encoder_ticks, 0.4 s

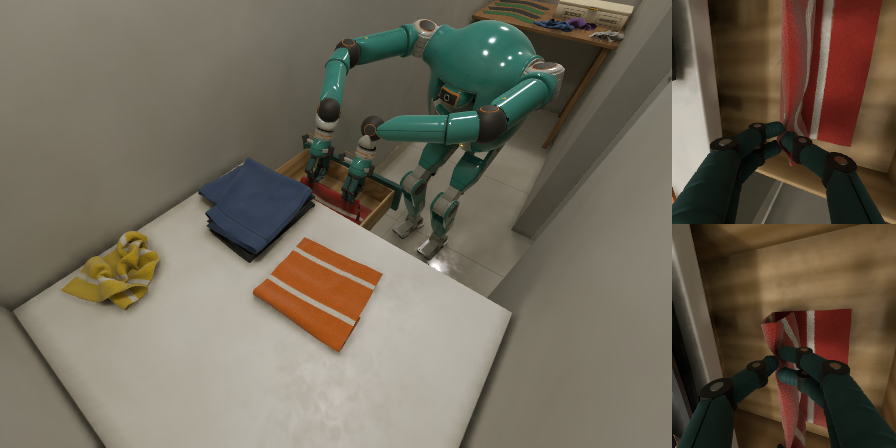R joints 111 43 -85 64 -97 63 35, 710 -113 782, 32 7 -94, -92 -22 -33, 0, tips 0 -14 145, 12 3 146, -12 0 140. L joints 114 33 -86 68 -107 72 -103, 676 41 782, 36 8 -93, -91 -21 -37, 0, tips 0 5 145, 12 -8 146, -12 -9 146. Torso joints 368. Base. Camera 1183 552 1490, -43 -49 -76, -77 64 2
3307,2541,1086,2777,945,2768,2444,0,0,-14,145,12,3,146,-12,0,140,3343,2429,1066,2817,826,2870,876,0,0,5,145,12,-8,146,-12,-9,146,368,0,0,2048

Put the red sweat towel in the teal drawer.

3287,2578,1075,2863,912,2741,2497,0,0,-12,145,12,2,146,-12,-2,139,3330,2437,1051,2877,796,2868,936,0,0,-21,128,12,13,135,-12,12,135,368,0,0,2048
